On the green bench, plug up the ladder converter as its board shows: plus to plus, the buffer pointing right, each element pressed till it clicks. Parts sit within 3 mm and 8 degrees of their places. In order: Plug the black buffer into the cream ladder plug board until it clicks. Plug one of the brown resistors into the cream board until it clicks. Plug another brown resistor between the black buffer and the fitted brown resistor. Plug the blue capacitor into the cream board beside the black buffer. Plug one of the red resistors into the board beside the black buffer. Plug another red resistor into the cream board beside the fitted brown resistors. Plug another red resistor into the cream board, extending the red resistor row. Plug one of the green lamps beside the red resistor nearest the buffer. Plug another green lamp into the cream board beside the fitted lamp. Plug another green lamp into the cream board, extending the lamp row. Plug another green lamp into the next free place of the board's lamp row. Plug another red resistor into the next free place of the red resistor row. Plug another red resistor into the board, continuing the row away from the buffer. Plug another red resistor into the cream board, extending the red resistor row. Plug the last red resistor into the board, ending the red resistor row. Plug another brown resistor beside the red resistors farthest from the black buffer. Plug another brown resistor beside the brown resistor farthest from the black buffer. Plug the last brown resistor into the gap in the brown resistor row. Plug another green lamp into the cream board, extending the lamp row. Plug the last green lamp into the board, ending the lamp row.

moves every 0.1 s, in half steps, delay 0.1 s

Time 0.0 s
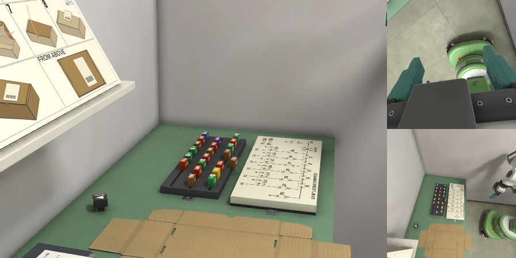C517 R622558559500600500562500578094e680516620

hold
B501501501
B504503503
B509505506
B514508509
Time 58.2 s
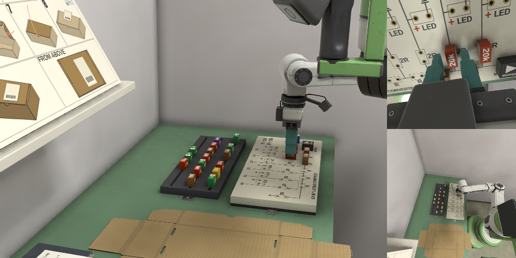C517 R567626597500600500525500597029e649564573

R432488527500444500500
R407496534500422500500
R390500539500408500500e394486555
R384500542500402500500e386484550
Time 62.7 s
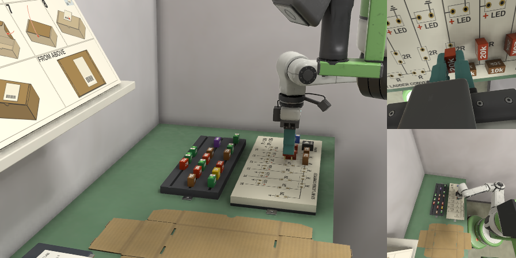C517 R563624585500600500525500597015e648562574

hold
hold
R499508502
R499516502
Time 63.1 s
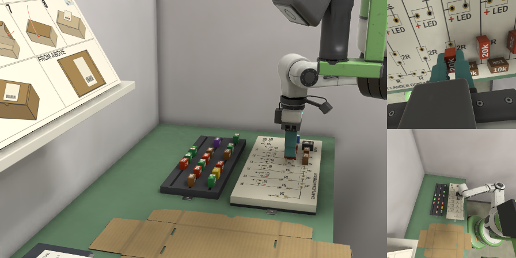C517 R564625585500600500526500597015e649563573

R500522500
R500522500
R500524500
R500524500
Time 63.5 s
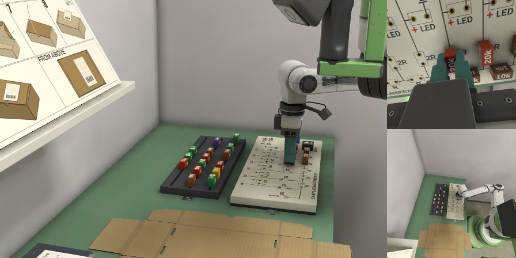C517 R564629585500600500526500597015e649566572

R500526500
R500534500
R500528500
R500518500
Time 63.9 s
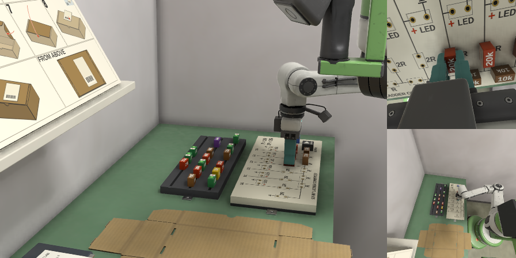C517 R564630585500600500526500597015e649567572

R500508500
R500500500
R500498500
hold
hold
R500496500500500500514
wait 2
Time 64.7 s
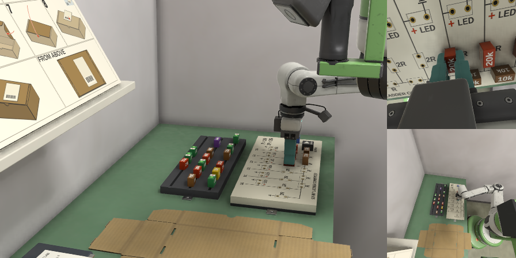C517 R564630585500600500526500597015e649567572

hold
hold
hold
R500492500
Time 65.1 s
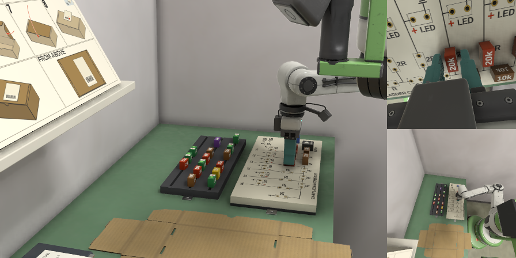C517 R564630585500600500526500597029e649567572

R500474500
R497466505500496500500
R491470515500486500500
R478480536500470500500
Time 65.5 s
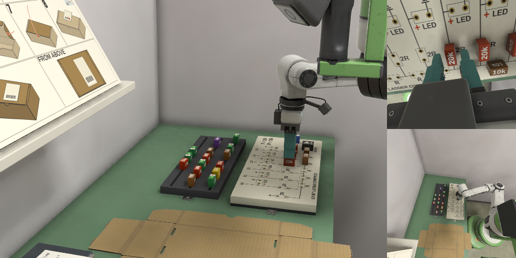C517 R563625585500600500524500597029e649564573

R465490558500450500500
R452498579500434500500
R446500589500426500500e437480539
R443500594500420500500e429476539
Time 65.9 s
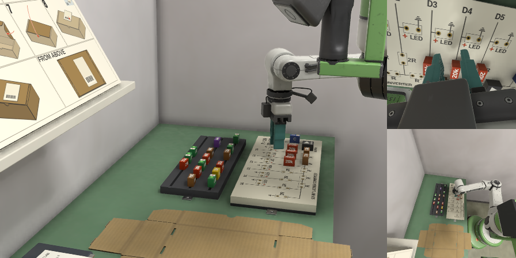C517 R555623599500600500485500599029e641561579

R443500594500418500500
R443500594502418501500
R442498596502418501500
R444498592502422501500
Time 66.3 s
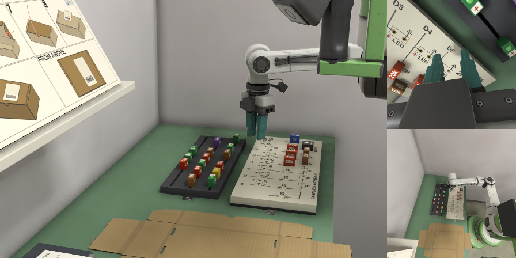C517 R543623619500600499432501573029e625557587

R448500585502428501500e418492520
R460504569502440501500e431496514
R472514546503460499500e451500508
R485518524502478501500e475506503
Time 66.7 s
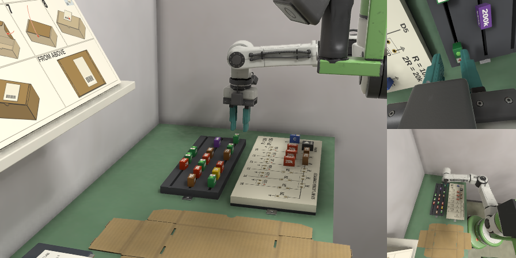C517 R533623635500600499406500533029e608556591

Re493506500
R501502503
hold
R500500500501500498500
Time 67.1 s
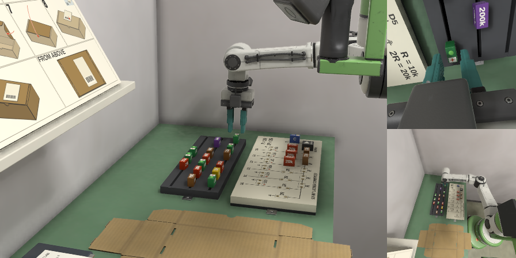C517 R532625637500600500404500527029e604557591

hold
hold
R500516500500498500500
R500532500
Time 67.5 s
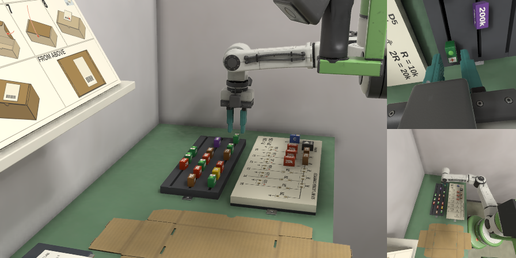C517 R532625637500600500404500527029e604557591

R501534498
R501522498
R500510500
hold
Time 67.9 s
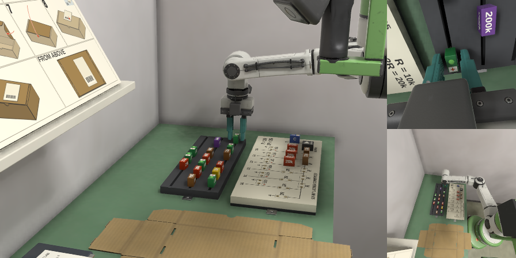C517 R532632637500600500403500526029e604560591

R500500500
R500500500500500500471
hold
hold
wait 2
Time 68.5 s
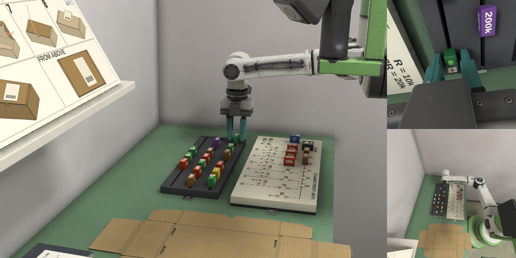C517 R532632637500600500403500526026e603561591

hold
hold
hold
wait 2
R501478498
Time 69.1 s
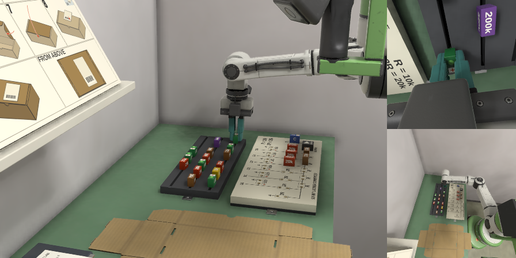C517 R532632637500600500403500526015e603561591

R501456498500502500500
R504442498500512500500
R506444494500526500500e513466501
R515456490500552500500e522472499
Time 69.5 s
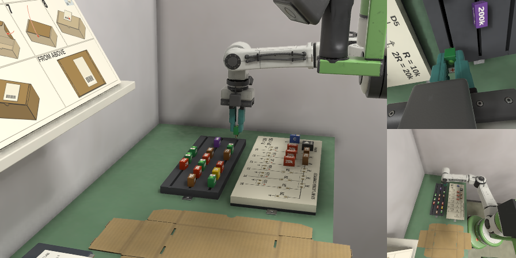C517 R532623637500600500405500532015e605557591

R521474485499576502500e527484498
R526488481499592502500e536496494
R529496480500598500500e537502492
R529500480500602500500e535502493
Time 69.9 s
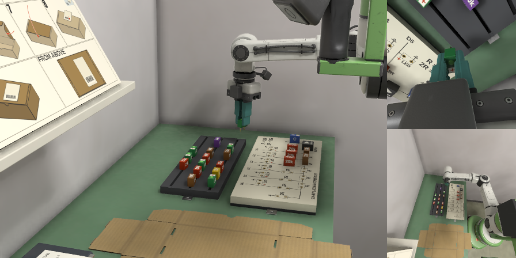C517 R537618634500600500437499578015e611553591

R529500480500604500500e536502491
R530502478498604499500e530506493
R529500480497604501500e531508491
R529500480499604502500e531506491
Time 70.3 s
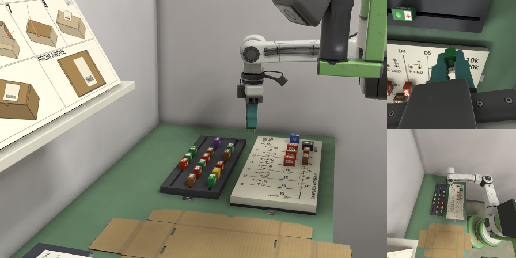C517 R543618629500600500508500600015e618554589

R529498480500604500500e535504489
R527500479500604500500e530506490
R529500480500604500500e531510488
R529500480500602500500e534508486
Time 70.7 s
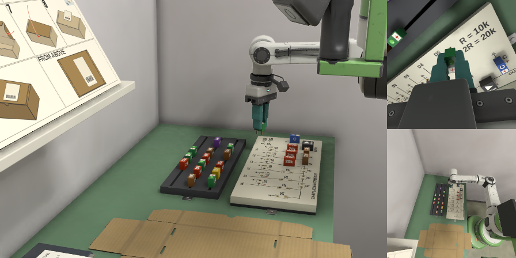C517 R549618625500600500575500566015e625555587

R527504479500602500500e532510486
R526518481500598500500e530520485
R525532482499588502500e522528487
R519532488499564502500e519524488
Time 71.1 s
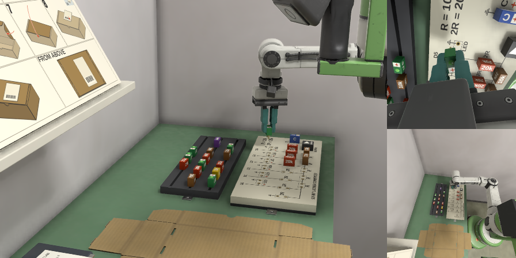C517 R555621621500600500600500500015e632558584

R510520492500540500500
R505508496500520500500
hold
R500500500
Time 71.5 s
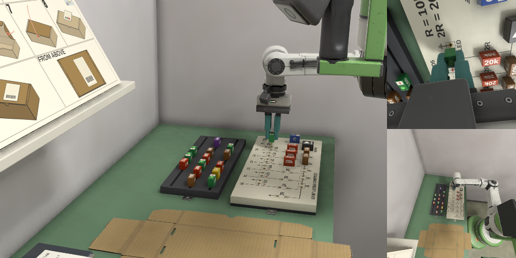C517 R557624619500600500596500473015e634562582

hold
hold
R500508500
R498516499
R498522499
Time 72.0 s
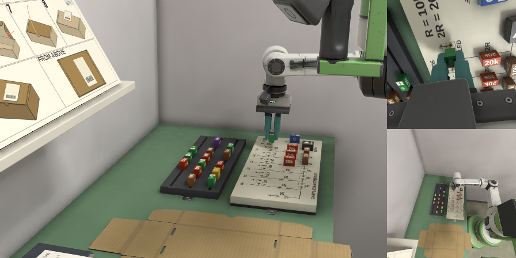C517 R557625619500600500596500474015e634562582

R500522500
R500524500
R500524500
R500526500
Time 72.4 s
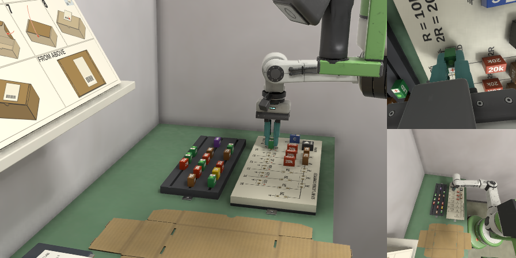C517 R556630619500600500596500474015e634565582

R500532500
R500526500
R500518500
R500508500
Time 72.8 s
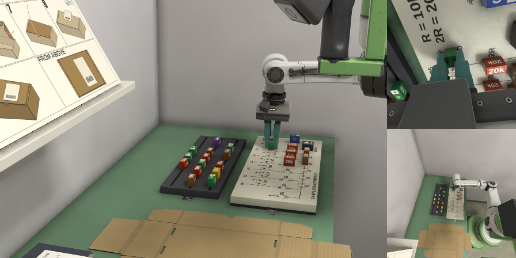C517 R557630619500600500596500474015e634566581

R500498500
R500496500
hold
hold
R500496500500500500514
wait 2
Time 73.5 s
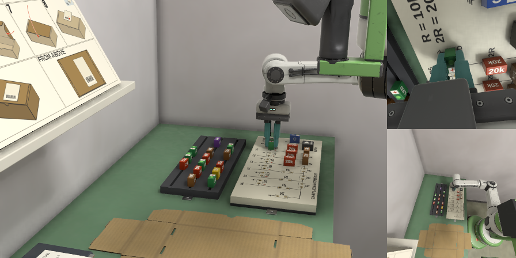C517 R557630619500600500596500474015e634566581

hold
hold
hold
R500492500e501486503
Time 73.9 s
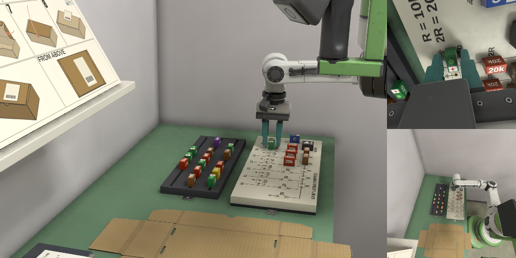C517 R557630619500600500596500474029e634566581

R500474500
R492464498
R477468495
R450480490
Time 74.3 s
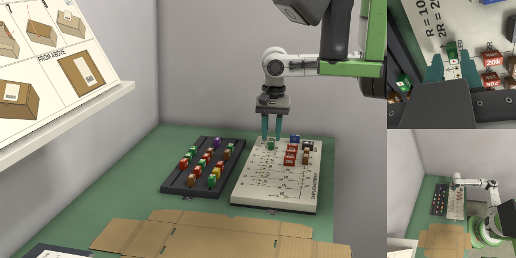C517 R555624619500600500596500473029e634562582

R419492486
R397500482e416498531
R390500480
R407504483
